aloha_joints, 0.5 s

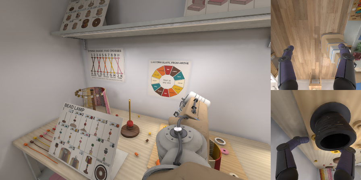R joints 80 104 -146 35 -1 59 -2, 45 -832 10, 36 -7 -93, 20 98 0, 36, tips 0 -26 130, 0 27 131. L joints 140 28 -137 76 -84 44 -147, 435 362 254, 0 0 -100, 0 -100 0, 126, tips 0 75 146, 0 -74 147. Torso joints 438. Base. Head -69 19. Camera 59 -89 550, 34 -88 -33, -93 -36 0
[2.451, 0.487, -2.386, 1.323, -1.463, 0.776, -2.572, 1.00, 0.000, 0.075, 0.146, 0.000, -0.074, 0.147, 1.392, 1.818, -2.540, 0.612, -0.022, 1.022, -0.036, 0.29, 0.000, -0.026, 0.130, 0.000, 0.027, 0.131, 0.438, 0.000, 0.000, 0.000, -1.199, 0.330]

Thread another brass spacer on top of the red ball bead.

[2.451, 0.487, -2.386, 1.323, -1.463, 0.776, -2.572, 1.00, 0.000, 0.075, 0.146, 0.000, -0.074, 0.147, 1.401, 1.817, -2.550, 0.615, -0.025, 1.016, -0.038, 0.24, 0.000, -0.023, 0.130, 0.000, 0.022, 0.131, 0.438, 0.000, 0.000, 0.000, -1.200, 0.333]
